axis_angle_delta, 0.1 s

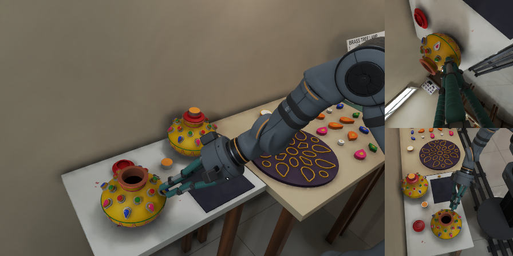R 499 83 860, 45 59 -67, -15 -69 -71, 14. Base. Camera 69 353 1426, 64 -49 -59, -56 -82 7

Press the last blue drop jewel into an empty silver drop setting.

position: 0.3 0.3 -0.3; rotation: 0.69 0.44 -0.58 0.9; gripper: 0.0
base: 0.0 0.0 0.0
